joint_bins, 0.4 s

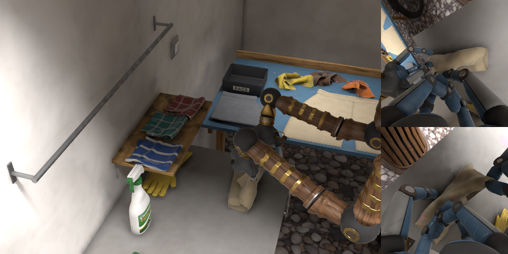R joints -13 -5 25 104 32 -104 -8, 488 -205 973, 0 49 -87, 100 4 2, 53, tips 0 -38 175, -25 0 113, 0 35 179, 14 0 154. L joints -72 4 47 106 25 -95 -36, 500 -112 1045, 0 -51 -86, -42 78 -46, 0, tips 0 6 175, -25 0 113, 0 -13 179, 16 0 150. Torso joints 665. Base. Camera 279 1205 2206, 27 -76 -59, -95 -32 -1

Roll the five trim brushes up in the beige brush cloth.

128 128 128 128 128 128 128 44 128 133 133 128 128 128 128 122 128 128 128 128 128 128 128 128 128 128 128 0 128 128 128 128 128 128 128 128 128 128 128 128 128 128 128 128
